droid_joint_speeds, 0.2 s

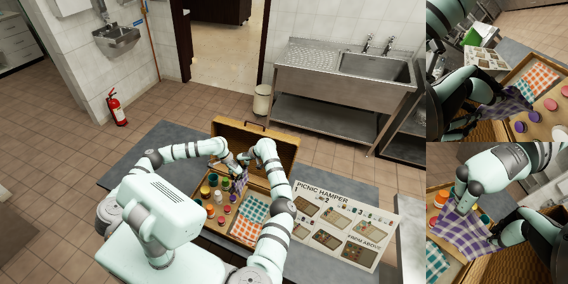R joints 76 19 -44 48 118 -93 -29, 573 -5 1068, 0 0 -100, -2 100 0, 0, tips 13 28 105, 19 41 105, 3 42 106. L joints 73 35 -59 82 118 -77 -13, 491 -6 1069, 0 0 -100, -1 100 0, 0, tips 13 -30 105, 19 -42 105, 3 -42 106. Torso joints 349. Base. Camera -104 -240 1944, 62 36 -70, 46 -89 -5

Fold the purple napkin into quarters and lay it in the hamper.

[0.01, -0.02, 0.00, -0.04, 0.00, 0.00, -0.02, 1.00, 0.000, 0.000, 0.000, 0.000, 0.000, 0.000, 0.000, 0.000, 0.000, 0.00, 0.00, 0.00, -0.02, 0.01, 0.00, -0.01, 1.00, 0.000, 0.000, 0.000, 0.000, 0.000, 0.000, 0.000, 0.000, 0.000, 0.000, -0.008, -0.212, 0.00]
